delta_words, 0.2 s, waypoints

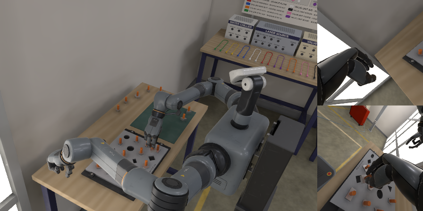R 73 946 1005, 0 100 1, -40 1 -91, 4, tips 17 36 123, 25 58 124, 6 55 124, -13 42 57. L -271 856 723, 0 100 0, 83 0 -56, 23, tips 17 -27 124, 25 -66 125, 6 -66 124, -13 -40 66. Base. Camera 1043, 6 58 81, 99 -10 0

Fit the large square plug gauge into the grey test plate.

R down 21 near 13 ccw 1 close 4t501508497i500494498m500496498r500500500 L right 0t500500500i500500501m500500500r500500500 B500500500
